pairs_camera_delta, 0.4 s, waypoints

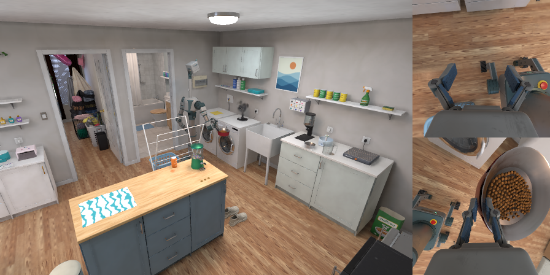R 200 -122 3590, 45 71 54, 83 -11 -55, 16. L -195 49 3929, 51 63 58, 48 36 -80, 96. Base. Camera 2173, 0 -92 -39

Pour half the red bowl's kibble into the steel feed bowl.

R: position x=+14 y=-101 z=-13 rotation rx=+0.2 ry=-5.7 rz=-3.5 grip=-16 | L: position x=+0 y=+0 z=+0 | base forward=+0 left=+0 turn_left=+0.0
